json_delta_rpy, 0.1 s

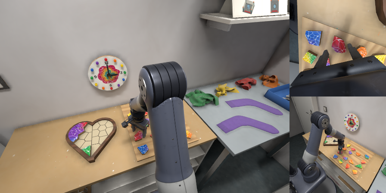R 473 0 60, -1 0 -100, 81 59 -1, 65. Base. Camera 22 125 709, 73 -26 -63, -34 -94 0

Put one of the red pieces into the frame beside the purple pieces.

{"arm": {"position": {"x": 0.3, "y": 0.2, "z": -1.2}}}
